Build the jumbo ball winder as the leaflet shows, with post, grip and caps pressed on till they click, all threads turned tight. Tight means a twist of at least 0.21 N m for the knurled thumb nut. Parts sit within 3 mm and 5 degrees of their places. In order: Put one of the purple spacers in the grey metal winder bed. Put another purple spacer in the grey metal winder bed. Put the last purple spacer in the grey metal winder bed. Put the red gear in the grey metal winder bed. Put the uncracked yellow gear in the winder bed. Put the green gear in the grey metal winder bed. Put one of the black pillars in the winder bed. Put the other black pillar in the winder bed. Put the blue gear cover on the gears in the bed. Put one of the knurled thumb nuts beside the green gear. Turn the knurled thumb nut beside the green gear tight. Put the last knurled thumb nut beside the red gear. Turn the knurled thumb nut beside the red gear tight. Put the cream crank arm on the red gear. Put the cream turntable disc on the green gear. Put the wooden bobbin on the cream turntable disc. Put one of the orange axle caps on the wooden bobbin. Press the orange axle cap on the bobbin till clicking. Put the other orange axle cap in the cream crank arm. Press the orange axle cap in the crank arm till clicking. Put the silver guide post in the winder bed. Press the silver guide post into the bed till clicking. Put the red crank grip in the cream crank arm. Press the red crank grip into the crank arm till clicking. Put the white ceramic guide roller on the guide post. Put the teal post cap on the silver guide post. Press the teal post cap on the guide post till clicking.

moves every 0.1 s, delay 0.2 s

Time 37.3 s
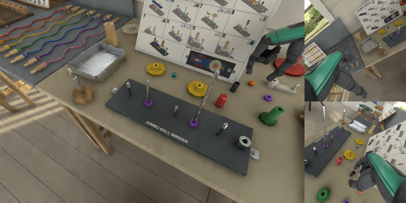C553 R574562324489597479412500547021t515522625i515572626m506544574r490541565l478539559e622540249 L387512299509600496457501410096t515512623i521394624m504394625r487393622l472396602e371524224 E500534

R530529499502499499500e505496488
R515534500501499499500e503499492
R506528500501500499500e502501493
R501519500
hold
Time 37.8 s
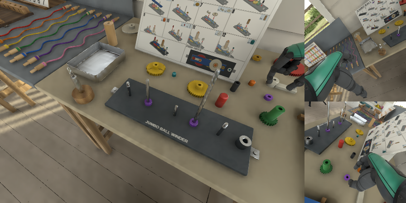C553 R590573323490598481411500546021t515522625i515572626m506544574r490541565l478539559e624538242 L387512299509600496457501410096t515512623i521394624m504394625r487393622l472396602e371524224 E500534

R499502500
hold
hold
R498506496
R496513493
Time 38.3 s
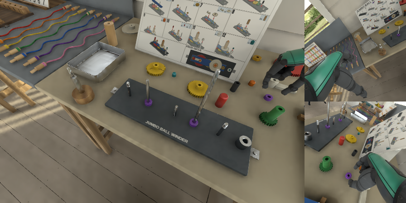C553 R590577323491598482412500547021t515522625i515572626m506544574r490541565l478539559e625539242 L387512299509600496457501410096t515512623i521394624m504394625r487393622l472396602e371524224 E500534

R496516494
R498513498
R500510500
R500507500
R500504500
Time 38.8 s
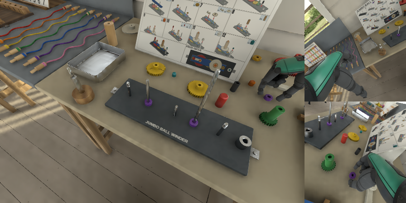C553 R589583322491598482412500547021t515522625i515572626m506544574r490541565l478539559e625539240 L387512299509600496457501410096t515512623i521394624m504394625r487393622l472396602e371524224 E500534

hold
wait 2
R500501500
R500500500t500503500i500496500
Rt500505500i500493500
Rt500506500
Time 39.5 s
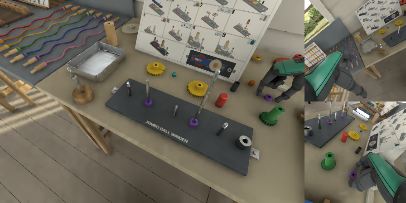C553 R589584322491598482412500547021t515522625i515572626m506544574r490541565l478539559e625539240 L387512299509600496457501410096t515512623i521394624m504394625r487393622l472396602e371524224 E500534

Rt500506500i500493500
Rt500506500i500493500
Rt500506500i501493500
Rt500506499i501493499
Rt500504499i501495499
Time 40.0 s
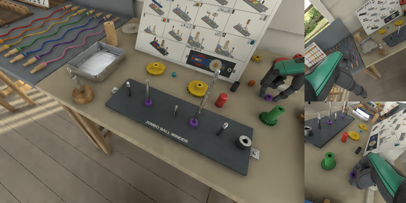C553 R589584322491598482412500547010t515528625i515562626m506544574r490541565l478539559e625539240 L387512299509600496457501410096t515512623i521394624m504394625r487393622l472396602e371524224 E500534

Rt500508497i501492497m500500498r500500499l501501499
Rt500509497i501491497m501500497r500500497l501501497
Ri501491497
Rt501508498i501493498m500500497r500500497
Rt501506499i501495499m500500497r500500497l500500498
